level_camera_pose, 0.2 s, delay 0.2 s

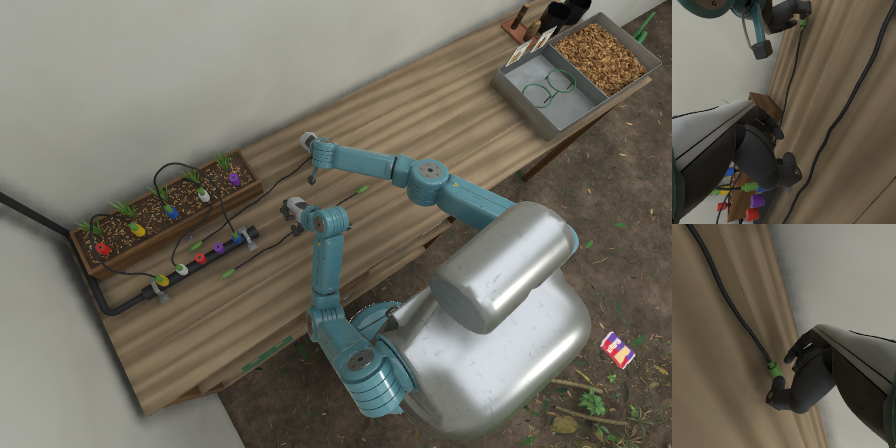R 11 1033 663, 33 89 32, -69 0 72, 14, tips 18 27 106, 17 68 108, 6 44 74. L -72 992 385, -41 89 -19, 43 0 -90, 14, tips 17 -26 107, 17 -68 107, 7 -44 74. Base. Camera 1047, 6 93 36, 100 -7 0
R503758416533589532431500572014t500500500i500500500m500500500 L482748346459589481543500410014t500500500i500500500m500500500 B500500500

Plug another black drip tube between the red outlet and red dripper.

R503762416533589532431500572007t500505500i501494500 Lm500500499
